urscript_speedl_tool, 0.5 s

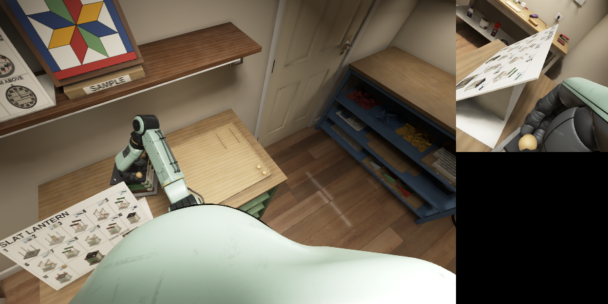R -387 737 375, 0 100 0, -87 0 -49, 17, tips 19 37 149, 31 72 150, 8 73 150, -13 52 67. Base. Camera 936, 0 83 55, 100 0 0

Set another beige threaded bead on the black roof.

speedl(in_tool([0.000, 0.000, 0.006, 0.00, 0.00, 0.00]), a=5)
rq_move(251)
set_thumb([0.000, 0.000, 0.000])
set_index([0.000, 0.000, 0.000])
set_middle([0.000, 0.000, 0.000])
set_ring([0.000, 0.000, 0.000])
set_base([0.000, 0.000, 0.000])
